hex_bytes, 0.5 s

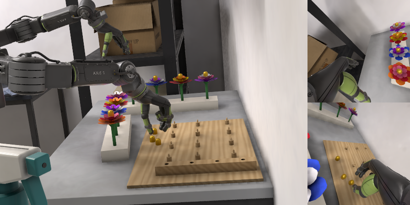R -32 420 1368, 0 100 0, 84 0 54, 28, tips 15 26 124, 24 68 125, 6 69 126, -10 40 66, -21 39 60. L -184 247 1926, 0 100 0, -80 0 -60, 96, tips 15 12 123, 21 -106 124, 4 -106 125, -13 -107 122, -28 -104 102. Base. Camera 482, -2 24 97, 100 10 0

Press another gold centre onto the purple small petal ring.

80B7F38E28028077F1B45800800800800800800800800800800800800800800800800800800800800800000800800800800800800800800800800800800800800800800800800
